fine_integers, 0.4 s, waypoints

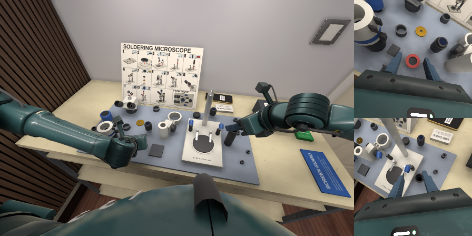R 449 -133 988, 47 37 -80, 61 -79 0, 48. L 399 238 884, 67 24 -71, 34 -94 0, 56. Base. Head 10 46. Camera 108 14 1344, 69 12 -72, 17 -99 0
44874,-13308,98831,-26495,-9033,-8762,4755,39914,23807,88432,-27476,-4767,-11415,5648,0,0,0,1729,8018

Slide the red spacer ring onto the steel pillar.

45422,-14873,96626,-24816,-10101,-10016,4755,39966,23679,87845,-27482,-4760,-11402,5648,-5,0,0,1706,8012
